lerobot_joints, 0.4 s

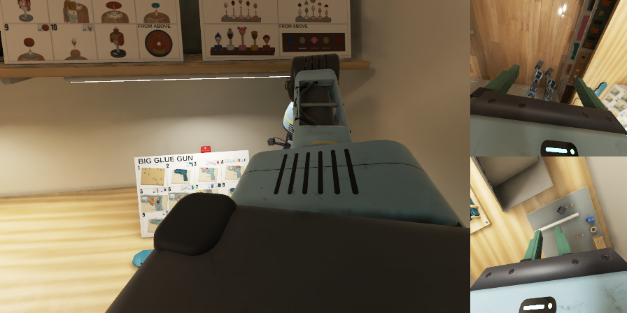R joints -6 115 -76 79 37 46 52, 129 -746 136, 32 11 -94, 26 -96 -2, 26. L joints 110 44 -69 97 -81 115 -100, 456 252 429, 0 -1 -100, 41 -91 1, 110. Torso joints 496. Base. Head -70 34. Camera 72 -83 660, 28 -78 -55, -94 -34 0
{"right_j1.pos": -5.5, "right_j2.pos": 114.9, "right_j3.pos": -76.4, "right_j4.pos": 78.7, "right_j5.pos": 36.6, "right_j6.pos": 46.0, "right_j7.pos": 52.0, "right_grip.pos": 24, "left_j1.pos": 110.1, "left_j2.pos": 44.5, "left_j3.pos": -68.8, "left_j4.pos": 97.4, "left_j5.pos": -80.6, "left_j6.pos": 114.9, "left_j7.pos": -99.8, "left_grip.pos": 100, "t1.pos": 495.9, "forward.pos": 0.0, "left.pos": 0.0, "turn_left.pos": 0.0, "pan.pos": -70.3, "tilt.pos": 33.5}

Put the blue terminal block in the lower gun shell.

{"right_j1.pos": -13.4, "right_j2.pos": 111.0, "right_j3.pos": -71.0, "right_j4.pos": 69.6, "right_j5.pos": 45.4, "right_j6.pos": 38.0, "right_j7.pos": 84.6, "right_grip.pos": 24, "left_j1.pos": 110.1, "left_j2.pos": 44.4, "left_j3.pos": -68.8, "left_j4.pos": 97.3, "left_j5.pos": -80.6, "left_j6.pos": 114.9, "left_j7.pos": -99.8, "left_grip.pos": 100, "t1.pos": 495.9, "forward.pos": -0.1, "left.pos": 0.0, "turn_left.pos": 0.0, "pan.pos": -70.2, "tilt.pos": 33.5}
